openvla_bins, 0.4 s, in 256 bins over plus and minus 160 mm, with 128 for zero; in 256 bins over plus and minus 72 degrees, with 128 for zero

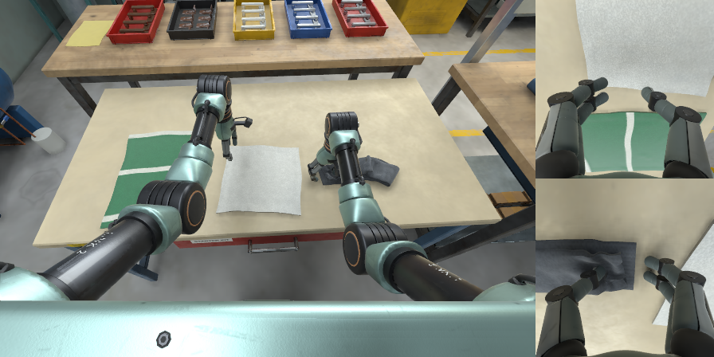R 198 -17 824, 3 52 86, -98 20 -9, 54, tips 0 -36 146, 12 35 147, -12 35 147. L -124 -97 797, 3 53 85, 0 85 -53, 46, tips 0 32 145, 12 -31 147, -12 -31 147. Base. Head 0 58. Camera 1509, 0 -53 -85

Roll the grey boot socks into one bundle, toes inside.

131 127 128 128 128 128 41 128 146 124 128 114 125 128 114 125 128 128 128 128 128 128 94 128 128 128 128 128 128 128 128 128 128 128 128 128 128
